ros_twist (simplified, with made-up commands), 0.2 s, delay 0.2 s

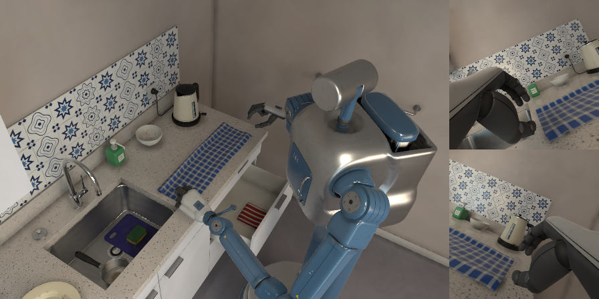R 61 -782 1022, 67 -22 -70, 55 -49 68, 49, tips 21 31 176, 34 102 178, 9 102 178, -14 57 94, -30 55 85. L 556 -284 1019, 27 -68 -68, -50 51 -70, 48, tips 21 -32 176, 34 -101 178, 9 -102 178, -14 -57 94, -30 -55 85. Camera 726 868 2432, -21 -70 -68, -97 25 5

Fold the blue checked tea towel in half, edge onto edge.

right_twist: {linear: {x: 0.108, y: -0.018, z: -0.010}, angular: {x: 0.26, y: 0.58, z: -0.11}}
right_gripper: {position: 0.077}
right_thumb: {thumb_x: 0.000, thumb_y: -0.011, thumb_z: 0.000}
right_index: {index_x: 0.000, index_y: 0.010, index_z: 0.000}
right_middle: {middle_x: 0.000, middle_y: 0.010, middle_z: 0.000}
right_ring: {ring_x: 0.000, ring_y: 0.000, ring_z: 0.000}
right_little: {little_x: 0.000, little_y: 0.000, little_z: 0.000}
left_twist: {linear: {x: 0.023, y: -0.097, z: -0.009}, angular: {x: 0.59, y: 0.29, z: 0.10}}
left_gripper: {position: 0.076}
left_thumb: {thumb_x: 0.000, thumb_y: 0.012, thumb_z: 0.000}
left_index: {index_x: 0.000, index_y: -0.013, index_z: 0.000}
left_middle: {middle_x: 0.000, middle_y: -0.013, middle_z: 0.000}
left_ring: {ring_x: 0.000, ring_y: 0.000, ring_z: 0.000}
left_little: {little_x: 0.000, little_y: 0.000, little_z: 0.000}
